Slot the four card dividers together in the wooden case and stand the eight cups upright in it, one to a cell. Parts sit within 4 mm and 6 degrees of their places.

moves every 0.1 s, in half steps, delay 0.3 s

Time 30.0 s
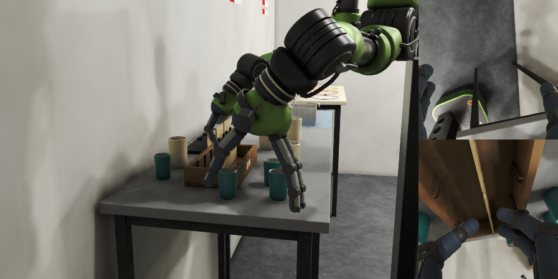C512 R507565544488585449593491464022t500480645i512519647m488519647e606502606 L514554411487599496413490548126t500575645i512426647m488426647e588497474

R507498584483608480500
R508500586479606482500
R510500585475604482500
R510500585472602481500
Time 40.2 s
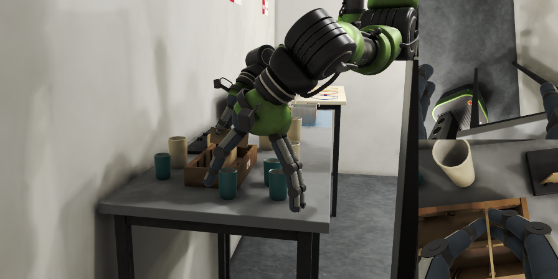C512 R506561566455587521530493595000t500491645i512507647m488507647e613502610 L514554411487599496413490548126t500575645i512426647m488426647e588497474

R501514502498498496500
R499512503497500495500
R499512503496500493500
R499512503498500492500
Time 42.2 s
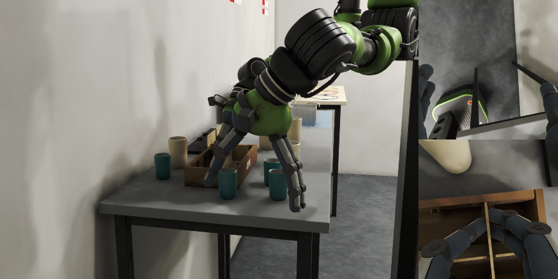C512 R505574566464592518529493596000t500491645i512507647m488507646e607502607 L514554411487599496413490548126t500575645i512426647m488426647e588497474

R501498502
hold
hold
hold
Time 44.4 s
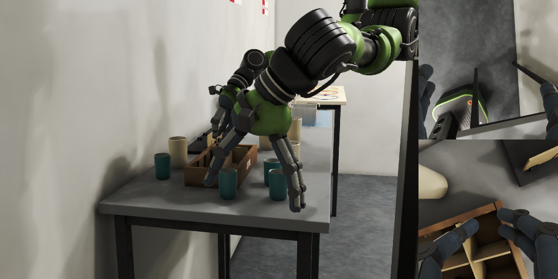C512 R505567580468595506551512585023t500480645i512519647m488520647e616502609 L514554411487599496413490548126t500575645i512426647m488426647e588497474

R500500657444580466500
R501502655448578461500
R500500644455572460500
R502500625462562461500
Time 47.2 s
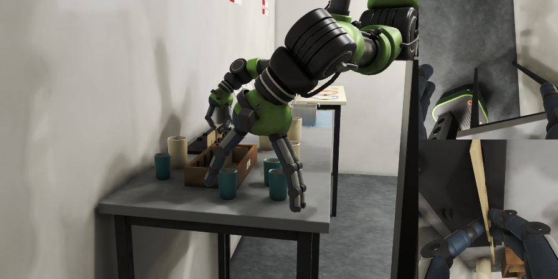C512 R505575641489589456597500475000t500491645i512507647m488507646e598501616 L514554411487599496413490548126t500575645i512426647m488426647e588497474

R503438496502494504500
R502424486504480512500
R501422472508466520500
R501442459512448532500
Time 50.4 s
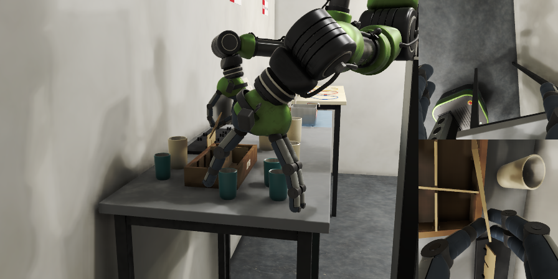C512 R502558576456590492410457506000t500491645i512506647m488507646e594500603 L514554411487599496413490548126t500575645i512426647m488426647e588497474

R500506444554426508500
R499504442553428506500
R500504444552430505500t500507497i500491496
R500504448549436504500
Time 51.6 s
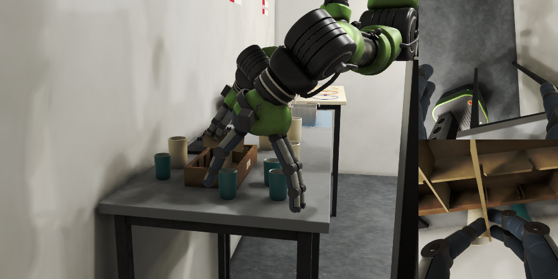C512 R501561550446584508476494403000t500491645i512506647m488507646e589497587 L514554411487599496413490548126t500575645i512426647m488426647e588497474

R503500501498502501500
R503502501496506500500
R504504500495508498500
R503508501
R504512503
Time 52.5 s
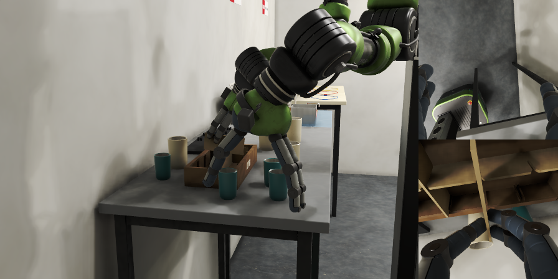C512 R501563550447584508473492404000t500491645i512506647m488507646e588496587 L514554411487599496413490548126t500575645i512426647m488426647e588497474

R499512503496500493500
R499512503498500492500
R499512503498500492500
R497512504498500492500
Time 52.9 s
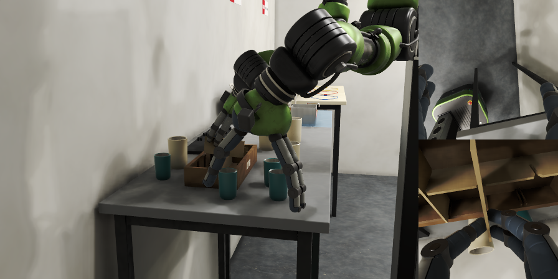C512 R501565550448585507473491404000t500491645i512506647m488507646e587496586 L514554411487599496413490548126t500575645i512426647m488426647e588497474

R499512503496500493500
R499512503496500493500
R501512502
R501512502
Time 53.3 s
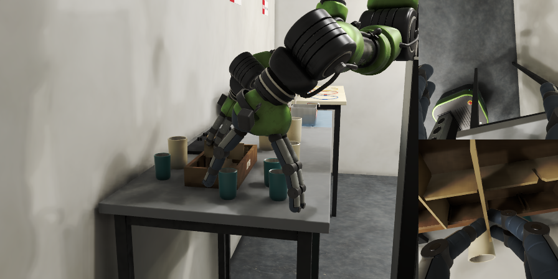C512 R501568550453588506472492404000t500491645i512506647m488507646e585495585 L514554411487599496413490548126t500575645i512426647m488426647e588497474

R501512502
R502512504
R501512502
R503514501
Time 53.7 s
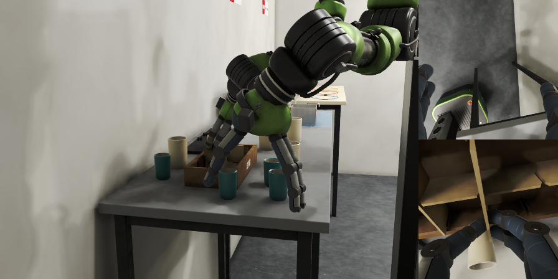C512 R500570550455589505472491404000t500491645i512506647m488507646e584495585 L514554411487599496413490548126t500575645i512426647m488426647e588497474

R503514501
R503512501
R502512504
R501512502
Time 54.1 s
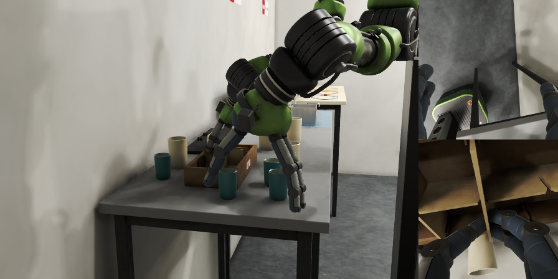C512 R500573550455589505472491404000t500491645i512506647m488507646e583494584 L514554411487599496413490548126t500575645i512426647m488426647e588497474

R502512504
hold
R504504503
R501498502
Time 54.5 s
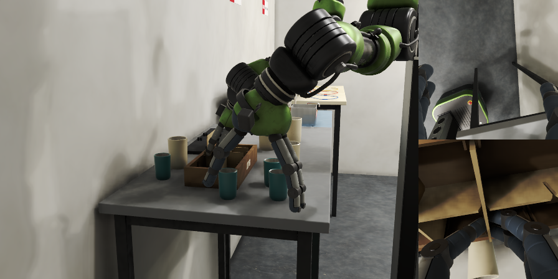C512 R500575550455589505472491404000t500491645i512506647m488507646e582494583 L514554411487599496413490548126t500575645i512426647m488426647e588497474

hold
hold
hold
hold
hold
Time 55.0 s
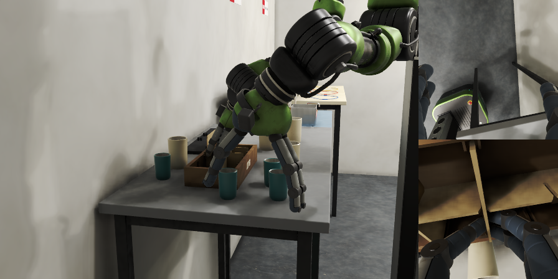C512 R500575550455589505472491404000t500491645i512506647m488507646e582494583 L514554411487599496413490548126t500575645i512426647m488426647e588497474

R502498504t500503499i500496498m500497499 L500498509499506503500t500491500i500509500m500509500
R502496504t500499500i500499500m500499500 L498498519500514504500t500488500i500512500m500512500
Rt500499500i500502500m500502500 L493498542498536510500t500489500i500511500m500511500
R503496501t500498500i500503500m500503500 L486498568496558518500t500489500i500511500m500511500
R503492501t500497500i500504500m500504500 L481498593490580523500t500489500i500511500m500511500
R503484501t500492500i500510500m500508500 L477498611485592528500t500489500i500511500m500511500
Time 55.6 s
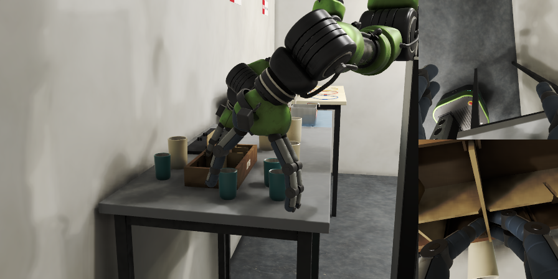C512 R500575550455589505472491404000t500490645i512506647m488508646e582494583 L514554412485599496415489551116t500568646i512434647m488434647e588497475

R503464505t500484500i500517500m500516500 L477498620482598530500t500489500i500511500m500511500
R503442510500498500500t500478500i500523500m500522500 L476498623479600529500t500489500i500511500m500511500
R505420527502496499500t500474500i500527500m500526500 L478500622474600527500t500489500i500511500m500511500
R510404549502494499500t500478500i500524500m500523500 L477498620469600527500t500489500i500511500m500511500
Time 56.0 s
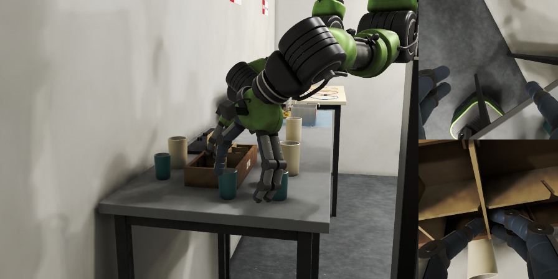C512 R500574550455589505472491404008t500486645i512511647m488512646e582494584 L510554426473596500445485582090t500554646i512447647m488447647e589498479

R515396582502492499500 L479500621466598526500t500489500i500512500m500512500
R522392608502490499500m500508500 L479498621464596526500t500488500i500512500m500512500
R528398628502488499500 L482498622461594525500t500488500i500512500m500512500
R534408635502486499500 L482498622458594524500t500487500i500513500m500513500
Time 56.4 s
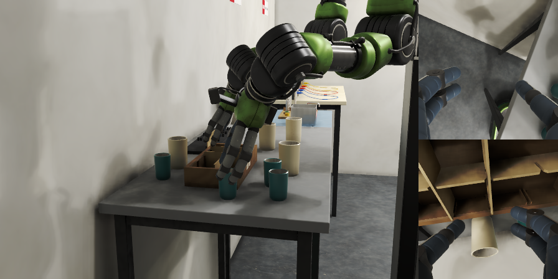C512 R501562553455589505474492404063t500459646i512539647m488539647e587497589 L505555447459591506505495600064t500541646i512460647m488460647e591500485

R538430638502486499500 L484498621457592522500t500495499i500504499m500504499
R541452636502486499500 L484498621456592523500t500485495i500512497m500512497
R543474635504486498500 L486498620456590523500t500495499i500503499m500503499
R547488634504486500500 L486498620453590522500t500486495i500511497m500511497
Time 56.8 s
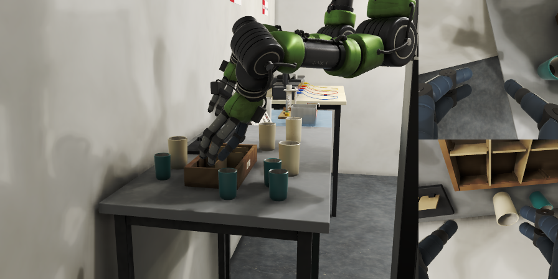C512 R505544573456590502481492402077t500452646i512547647m488546647e599501601 L501555469451586512558522579035t500527646i512474647m488474647e593501491

R551496633503486501500 L487498619453588522500t500504502i500499501m500499501
R554500634503486501500 L489498618452588520500
R557500632503486501500 L491498617452588520500i500496502m500496502
R561498631503486501500 L491498617452588520500
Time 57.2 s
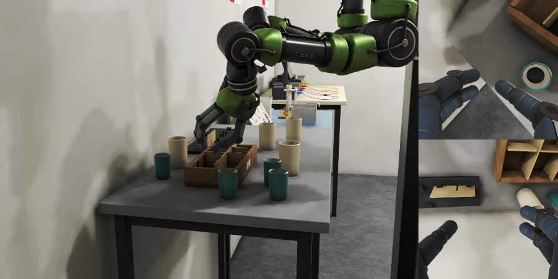C512 R511538594457590498489493401077t500452646i512547647m488546647e614502610 L498554487447583516582545535018t500517644i512481645m488481645e596501496

R565498631503486501500 L492500619454588519500
R568498631503486501500 L494500618454590519500
R572500630503486501500 L494498618456590519500
R574500630504486500500 L494498615456590519500
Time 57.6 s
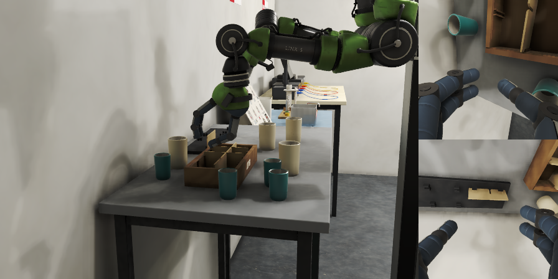C512 R520538618457590495498494400077t500452646i512547647m488546647e630500609 L496554508447582520578557474022t500520645i512481646m488481646e598501499

R579500630504488500500 L496498615457590518500
R583502630504488498500 L499498615459590517500
R588506630502486499500 L500498617461592516500
R587510628503486501500 L500498617463594515500
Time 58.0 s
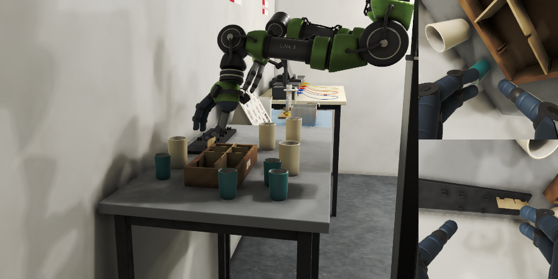C512 R534538644458590491508494401077t500452646i512547647m488546647e637497597 L494554532451583526537547420023t500521645i512481647m488481647e595501502

R583512617503488501500 L502500616464594514500
R574510599504490500500 L502502616469596514500
R556506568504492498500 L503510615472596512500
R534504539 L505518614476598510500
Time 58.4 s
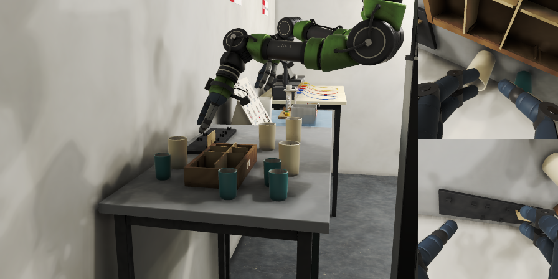C512 R548539666459590488517495402077t500452646i512547647m488546647e626498588 L493554553459586530482525405023t500521645i512481647m488481647e592501506

R517502516 L506526612481600507500
L506532612485602506500
R504498498500500500500 L506534612491602505500
R501498497 L506534612496600502500
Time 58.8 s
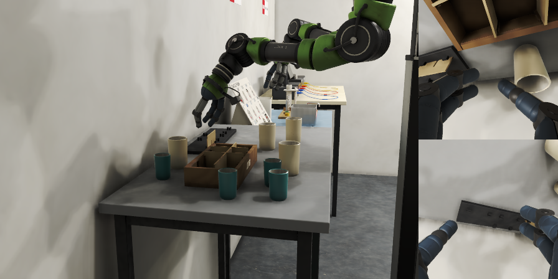C512 R558540680460591487522496402077t500452646i512547647m488546647e618500591 L494556574472590534430506428023t500521645i512481647m488481647e588499512

L508532602502592499500
L507526587504580500500
L504518559506558499500
L501508533506534499500
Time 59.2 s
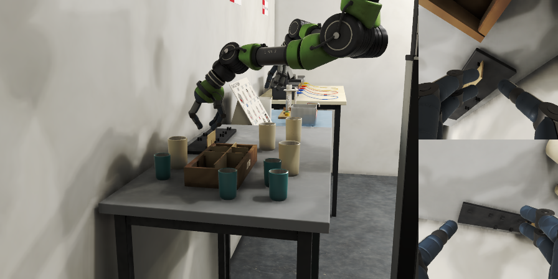C512 R559540681460591487522496402077t500452646i512547647m488546647e617500592 L495563594493592538402500483023t500521645i512481647m488481647e580496520

L500502513504516500500
hold
hold
hold
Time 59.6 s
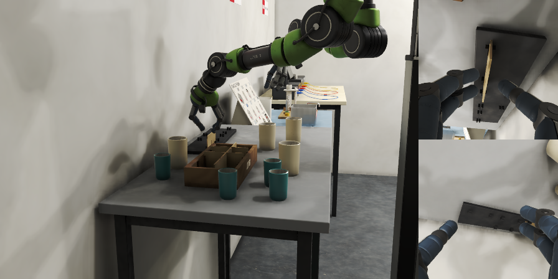C512 R558541681460591487522496402077t500452646i512547647m488546647e617500592 L496567607509592539402500522023t500521645i512481647m488481647e571491527

hold
hold
hold
R502498495 L504498495
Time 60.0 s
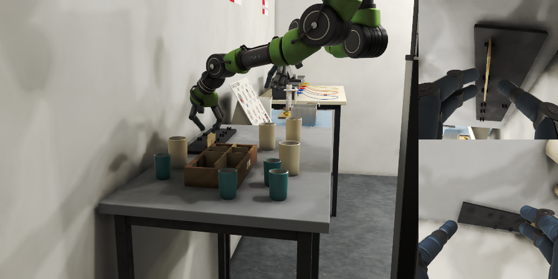C512 R559540681460591487522496402077t500452646i512547647m488546647e617500592 L496567608510591539403500525023t500521645i512481647m488481647e570490528

hold
hold
R503498496
hold
hold
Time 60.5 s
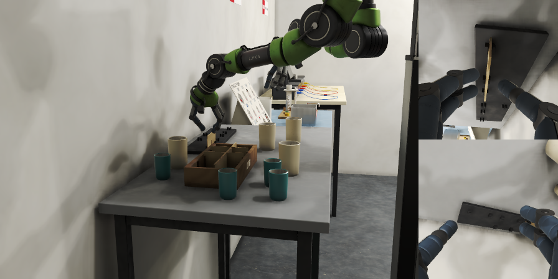C512 R558540681460591487522496402077t500452646i512547647m488546647e618500592 L496567607510591539403500525023t500521645i512481647m488481647e571490527

L502504499t500496500i500505500m500505500
L504512498
L504528498t500495500i500505500m500505500
L503540496t500496500i500505500m500505500
L503538496t500496500i500505500m500505500
L501528497t500496500i500505500m500505500
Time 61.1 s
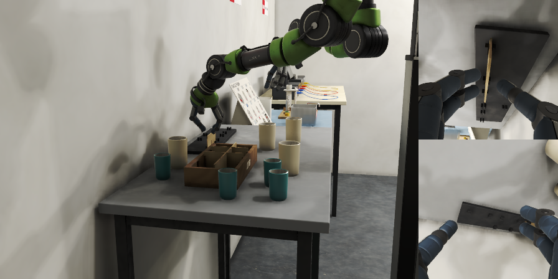C512 R558541681460591487522496402077t500452646i512547647m488546647e618500591 L496567607510591539403500525019t500519645i512482647m488482647e571490528

Lt500495500i500505500m500505500
L502504499t500495500i500505500m500505500
Lt500495500i500505500m500505500
Lt500499500i500502500m500502500
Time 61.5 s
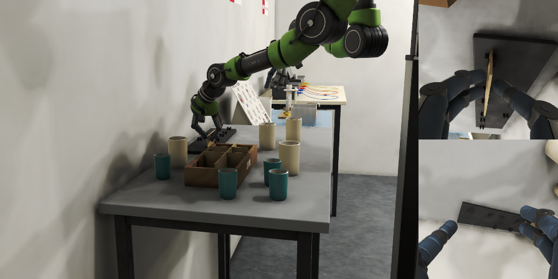C512 R559541681460591487522496402077t500452646i512547647m488546647e618500591 L497574607510591539403500525008t500514645i512488647m488488647e568489529

Lt500497498i500503498m500503498
Lt500494497i500505497m500505497
L501494497t500491496i500506497m500506497
L501484497
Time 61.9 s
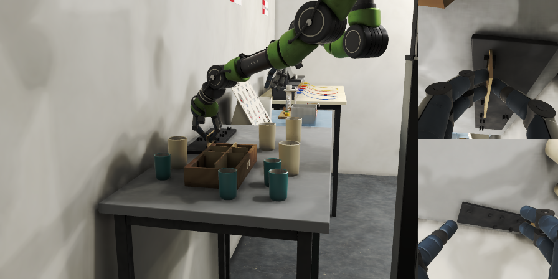C512 R559540681460591487522496402077t500452646i512547647m488546647e618500591 L496575608510591539403500525000t500510646i512492647m488493647e568488530

L502462495500498500500
L503440489500494500500t500493497
L508424467500482500500
L513422439499468498500
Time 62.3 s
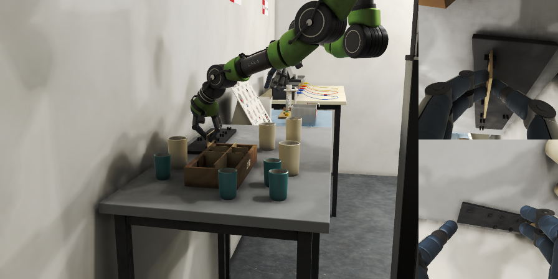C512 R558541681460591487522496402077t500452646i512547647m488546647e618500591 L496574607510591539403500525000t500509645i512493646m488493646e568489530

L519438407496450497500
L523456384495436496500
L527478369495428496500
L527490365495424496500
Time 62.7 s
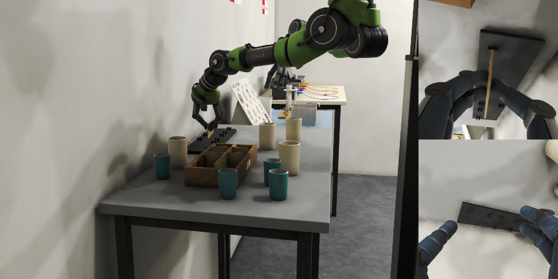C512 R558541681460591487522496402077t500452646i512547647m488546647e618500591 L497564604508592540402500518000t500509645i512493646m488493646e576494523

L526498363495422496500
L526500363495422494500
L526502363495422494500
L526502363496422493500
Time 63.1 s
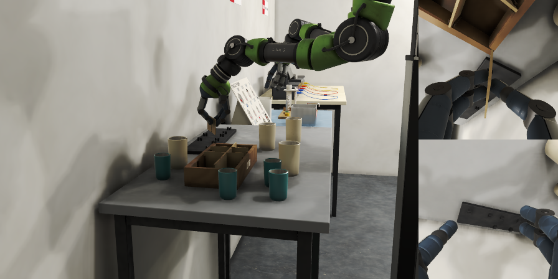C512 R559540681460591487522496402077t500452646i512547647m488546647e618500592 L501557582493592538403503475000t500509645i512493646m488493646e589500511

L526504363497422495500
L526508367499424494500
L522512378499430494500
L520516395499440494500
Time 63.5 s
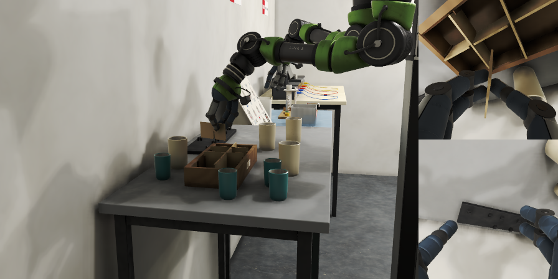C512 R559540681460591487522496402077t500452646i512547647m488546647e618500592 L505557561482593530421505438000t500509645i512493646m488493646e599501502

L515514425498456496500
L509512457498474496500
L505506479
hold
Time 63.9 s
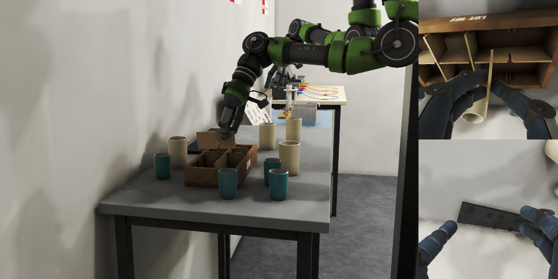C512 R559540681460591487522496402077t500452646i512547647m488546647e618500592 L509559536473594519460507409000t500509645i512493646m488493646e605502498

hold
hold
L502500499498500501500
L503502501496498505500
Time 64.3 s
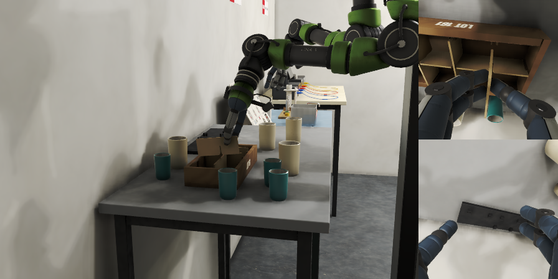C512 R558540681460591487522496402077t500452646i512547647m488546647e618500592 L510560530473595516471507405000t500509645i512493646m488493646e606502497

L503506501494498505500
L503510501
L502512499496500502500
L502512499
L502512499
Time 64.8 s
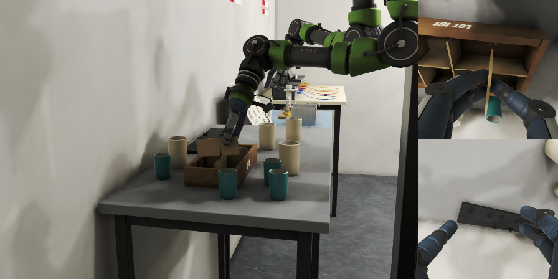C512 R558540681460591487522496402077t500452646i512547647m488546647e618500592 L510561530472595514471505404000t500509645i512493646m488493646e606502497

L502512499502500504500
L504514498503500505500
L505514497502500508500
L505514497502500508500
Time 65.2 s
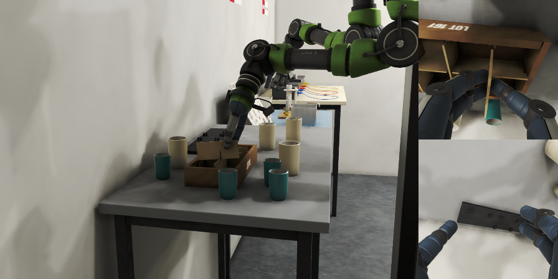C512 R558540681460591487522496402077t500452646i512547647m488546647e618500592 L510563530470595512471503404000t500509645i512493646m488493646e606502497

L505514497502500508500
L504512498502500508500
L505512497502500508500
L506512499502500508500
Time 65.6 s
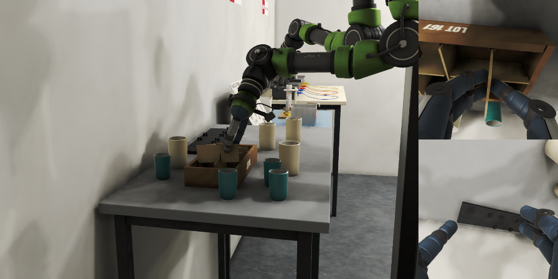C512 R558540681460591487522496402077t500452646i512547647m488546647e618500592 L510566530467593513471503404000t500509645i512493646m488493646e608502497

L506514499503500505500
L504514498502500504500
L502514499
L502512499
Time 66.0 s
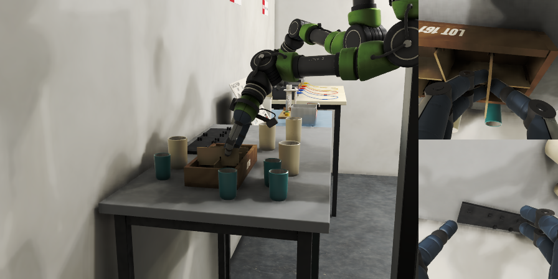C512 R559540681460591487522496402077t500452646i512547647m488546647e618500592 L510568530463592514471503404000t500509645i512493646m488493646e609502495

L502512499
L502512499
L502514499
L502514499
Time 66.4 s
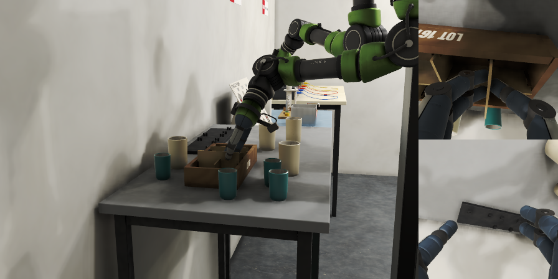C512 R559540681460591487522496402077t500452646i512547647m488546647e618500592 L511571530461591514471503404000t500509645i512493646m488493646e610502495

L502512499
L502512499
L502512499
L502512499
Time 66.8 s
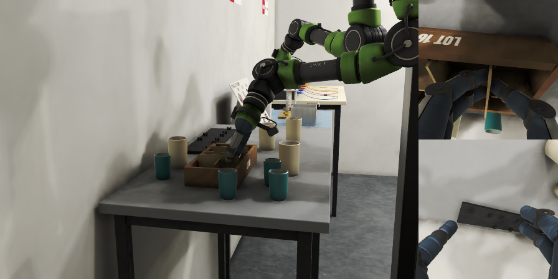C512 R559540681460591487522496402077t500452646i512547647m488546647e618500592 L511573530461591514471503404000t500509645i512493646m488493646e609502495

hold
hold
L502498499
hold
